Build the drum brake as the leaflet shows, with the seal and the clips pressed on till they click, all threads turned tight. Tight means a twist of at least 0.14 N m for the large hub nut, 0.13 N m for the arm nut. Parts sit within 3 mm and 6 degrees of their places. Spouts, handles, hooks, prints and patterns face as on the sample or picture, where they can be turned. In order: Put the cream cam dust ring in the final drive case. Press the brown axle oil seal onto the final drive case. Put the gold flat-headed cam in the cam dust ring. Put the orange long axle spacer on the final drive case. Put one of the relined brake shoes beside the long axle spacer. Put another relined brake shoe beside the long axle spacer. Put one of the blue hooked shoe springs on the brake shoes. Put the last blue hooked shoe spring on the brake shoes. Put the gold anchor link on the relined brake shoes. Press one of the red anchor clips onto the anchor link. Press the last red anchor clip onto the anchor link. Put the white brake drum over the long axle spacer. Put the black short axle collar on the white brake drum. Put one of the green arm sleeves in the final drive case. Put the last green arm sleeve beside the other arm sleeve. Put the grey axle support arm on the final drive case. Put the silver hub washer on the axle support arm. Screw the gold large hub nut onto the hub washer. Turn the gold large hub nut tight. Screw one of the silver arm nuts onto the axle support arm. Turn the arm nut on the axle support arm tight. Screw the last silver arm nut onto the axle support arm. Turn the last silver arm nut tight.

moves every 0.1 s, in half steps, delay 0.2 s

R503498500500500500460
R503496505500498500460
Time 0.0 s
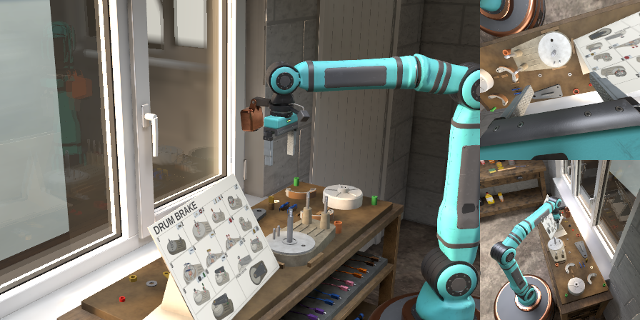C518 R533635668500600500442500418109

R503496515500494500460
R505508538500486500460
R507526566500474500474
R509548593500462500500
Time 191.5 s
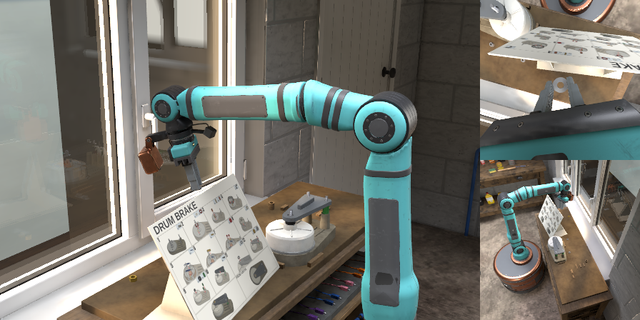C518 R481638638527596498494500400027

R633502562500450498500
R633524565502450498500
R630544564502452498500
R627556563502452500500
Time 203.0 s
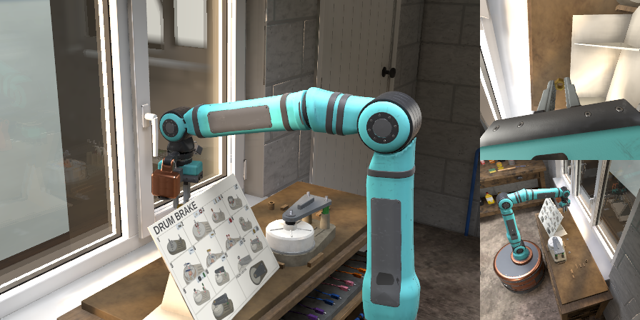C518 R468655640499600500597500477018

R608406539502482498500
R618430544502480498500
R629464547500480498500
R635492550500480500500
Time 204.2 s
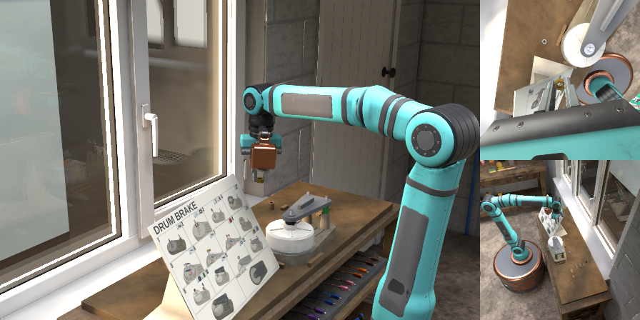C518 R523651660500600499600500509018

R587582531502486498500
R562568519
R535544510
R515524505500498500500
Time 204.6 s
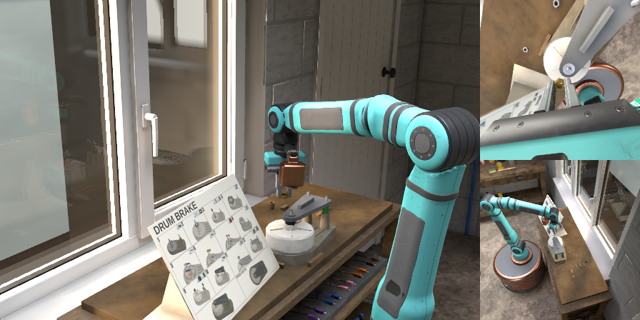C518 R539665666500600500598500517018

R506508501
hold
hold
hold
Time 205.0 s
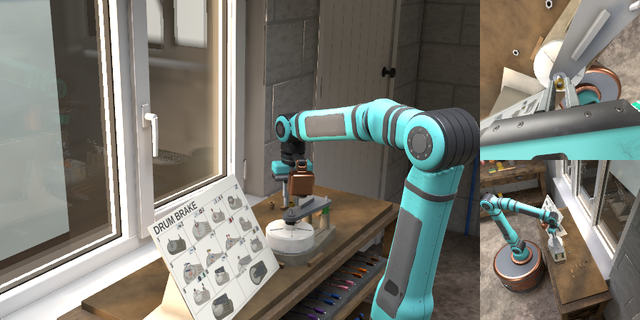C518 R542670667500600500598500519018

hold
hold
R500500498
hold
hold
R500498498
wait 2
R500500498
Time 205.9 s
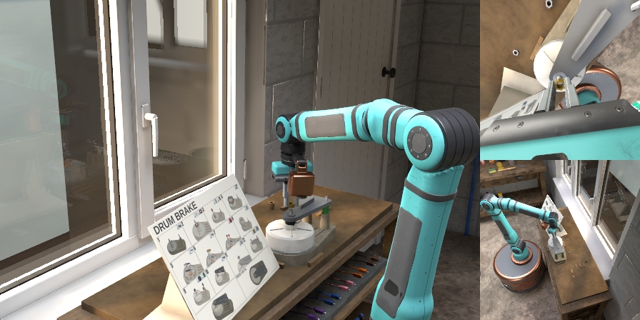C518 R542670667500600500598500519018

R500502498
R500508498
R500512498
R500516498
R500516498
R500512498
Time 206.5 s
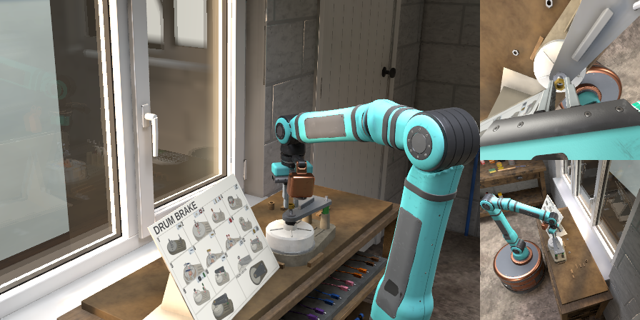C518 R541672667500600500598500519018

R500508498
hold
hold
hold
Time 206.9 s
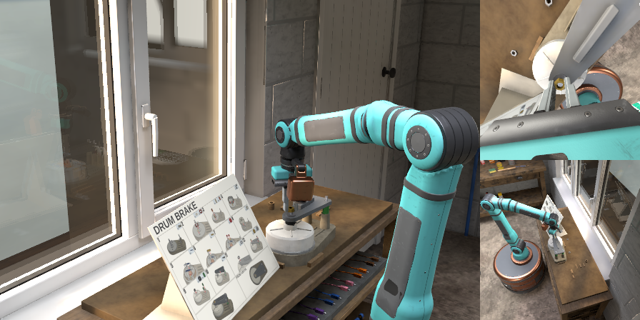C518 R541674667500600500598500519018

R500500498500528500500
R500500498500560500500
R500500498500600500500
R502500498500626500500
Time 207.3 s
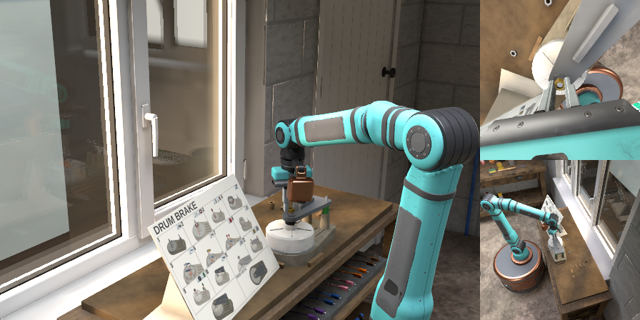C518 R541674667500600500599500512018

R502500498500642500500
R501500498500648500500
R501500497500652500500
R500500497500652500500
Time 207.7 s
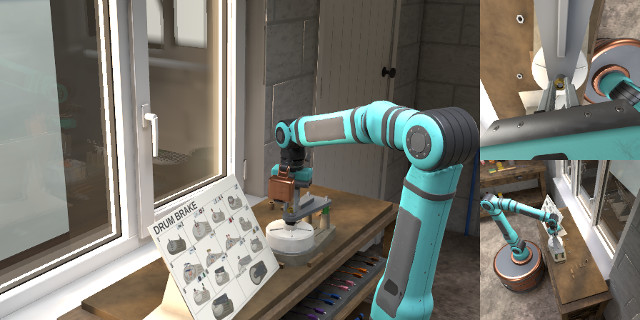C518 R542674667500600500585500448018

R500500497500652500500
R501500498500652500500
R501500498500652500500
R500500498500652500500
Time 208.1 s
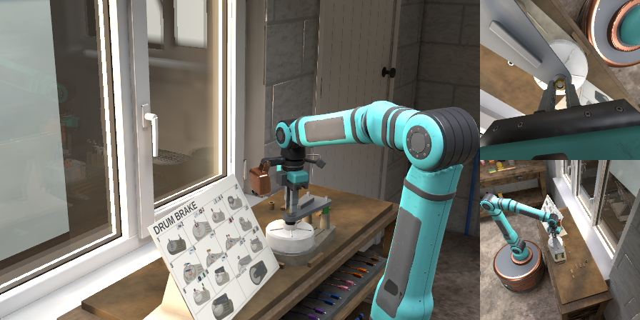C518 R542674667500600500519500402018

R500500498500652500500
R499500498500652500500
R499500498500652500500
R500500497500650500500
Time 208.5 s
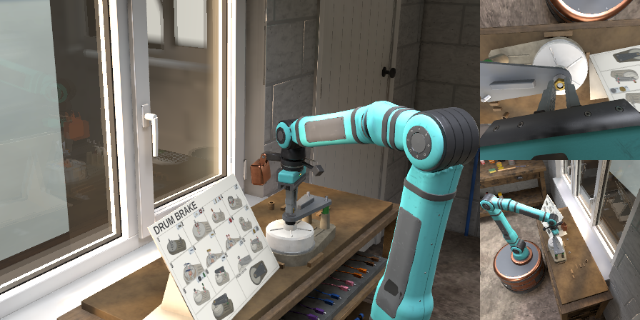C518 R542674667500600500440500420018

R500500497500648500500
R501498498500646500500
R500498498500646500500
R500498498500646500500
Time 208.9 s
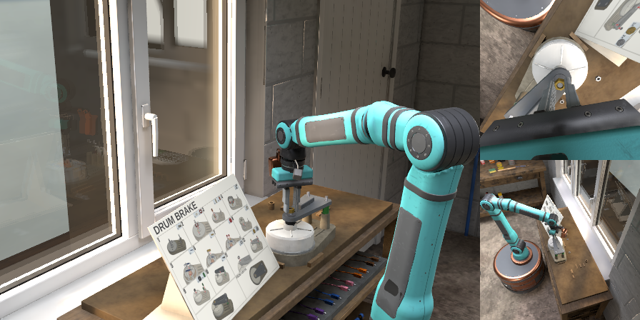C518 R541674667499600500400499499018

R500498498500646500500
R499498498500644500500
R500498500500644500500
R501498499500646500500
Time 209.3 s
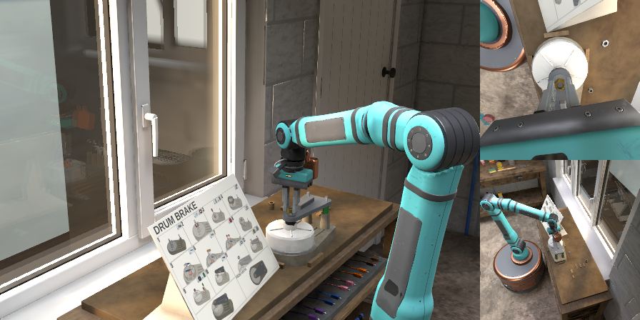C518 R541674667500600500423499564018

R501498498500648500500
R501498498500650500500
R500498498500652500500
R502498498500638500500
